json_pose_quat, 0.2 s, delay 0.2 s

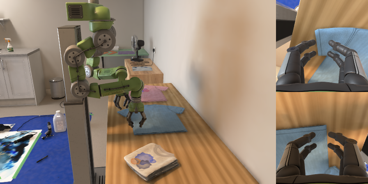R 246 -175 59, 0 0 -100, -100 9 0, 33, tips 18 -25 147, 18 24 146, -18 24 146, -18 -24 146. L 177 105 60, 0 1 -100, 90 44 0, 34, tips 18 25 147, 18 -25 147, -18 -25 147, -18 25 147. Base. Camera 117 -1347 688, 11 93 -34, 99 -12 -1
{"right": {"position": [0.246, -0.175, 0.059], "rotation": [0.001, -0.676, 0.737, 0.002], "gripper": 0.033, "thumb": [0.018, -0.025, 0.147], "index": [0.018, 0.024, 0.146], "middle": [-0.018, 0.024, 0.146], "ring": [-0.018, -0.024, 0.146]}, "left": {"position": [0.177, 0.105, 0.060], "rotation": [0.002, -0.531, -0.848, -0.003], "gripper": 0.034, "thumb": [0.018, 0.025, 0.147], "index": [0.018, -0.025, 0.147], "middle": [-0.018, -0.025, 0.147], "ring": [-0.018, 0.025, 0.147]}, "base": [0.000, 0.000, 0.000]}

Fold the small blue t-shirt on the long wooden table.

{"right": {"position": [0.244, -0.175, 0.037], "rotation": [0.000, -0.703, 0.711, 0.001], "index": [0.018, 0.025, 0.146], "middle": [-0.018, 0.025, 0.146], "ring": [-0.018, -0.025, 0.146]}, "left": {"position": [0.172, 0.104, 0.037], "rotation": [0.000, -0.485, -0.874, 0.001], "index": [0.018, -0.024, 0.146], "middle": [-0.018, -0.024, 0.146], "ring": [-0.018, 0.024, 0.146]}}
